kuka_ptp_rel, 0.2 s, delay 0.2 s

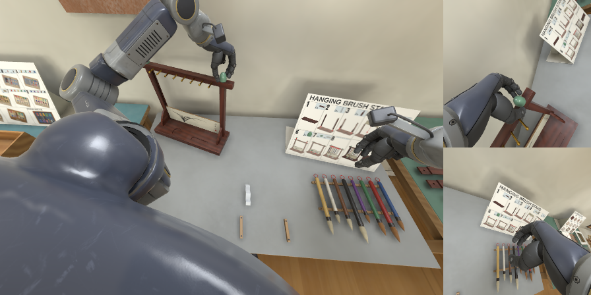R joints 49 90 -64 119 68 -98 63, 441 -159 341, -1 0 -100, 100 0 -1, 28, tips 15 25 125, 24 68 126, 6 68 126, -10 40 66, -22 39 60. L joints 68 90 -61 96 85 -83 10, 504 309 370, -1 1 -100, -96 28 1, 28, tips 15 -25 124, 24 -69 125, 6 -69 125, -9 -40 66, -21 -39 59. Torso joints 567. Base. Head 34 57. Camera 90 40 674, 45 30 -84, 55 -83 0

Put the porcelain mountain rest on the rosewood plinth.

R: PTP_REL {A1 0.08, A2 -0.19, A3 -0.24, A4 0.14, A5 -0.23, A6 0.14, A7 0.04}
L: PTP_REL {A1 -6.26, A2 4.45, A3 -4.06, A4 -0.15, A5 -6.33, A6 -10.81, A7 26.44}
L: GRIP(28.0)
SET_torso({t1 1.5})
